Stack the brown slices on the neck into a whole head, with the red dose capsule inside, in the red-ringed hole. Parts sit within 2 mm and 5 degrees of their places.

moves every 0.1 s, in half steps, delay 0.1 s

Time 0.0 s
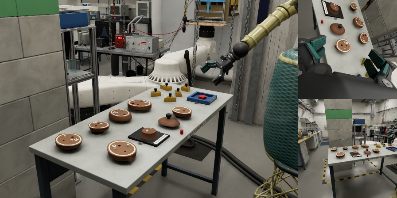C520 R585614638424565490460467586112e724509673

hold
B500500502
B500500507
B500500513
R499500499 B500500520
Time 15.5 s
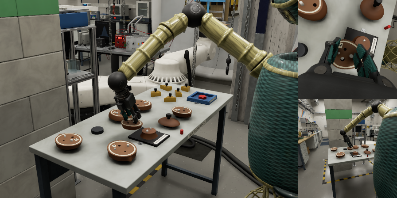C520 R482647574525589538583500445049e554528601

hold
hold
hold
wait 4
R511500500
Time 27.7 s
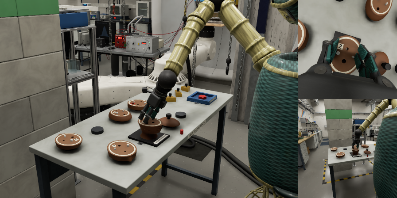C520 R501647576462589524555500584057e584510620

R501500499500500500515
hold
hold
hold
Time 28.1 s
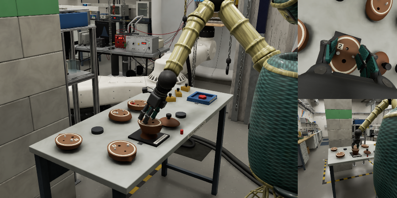C520 R501647575462589524555500584071e584510620

hold
hold
R487490496
R469480492500496500500
R440480484500488500500
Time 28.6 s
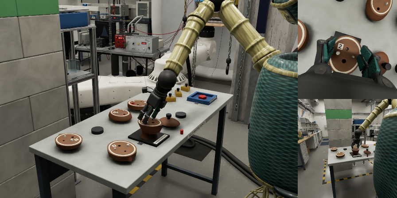C520 R500646575462589524555500584072e584510620

R416486477500476500500
R396492472500466500500
R389496470500458500503
R391500469500450500500
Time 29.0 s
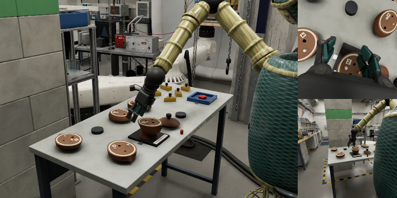C520 R483643571459589518540500591072e578514619

R394502469500446503500
R396504469500444503500
R399506469499444501503
R399508469499444501500
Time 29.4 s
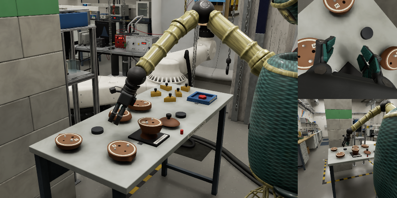C520 R460643564456590502503500600075e568527622

R401510470499442501500
R399512469499442501500
R399512469500446503500
R395514467500450503500
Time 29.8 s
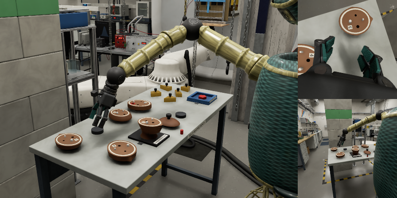C520 R438645557460590483461500592078e556550627

R394516469499454501500
R403520473499464501500
R419520477499474504500
R443514481500486503500
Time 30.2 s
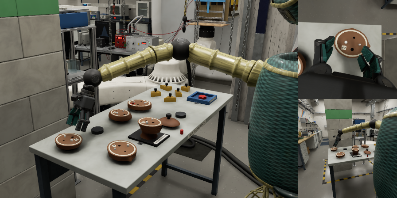C520 R416649551468590470433501574078e542574618

R464510488500494503500
R482508493
R491508497
hold
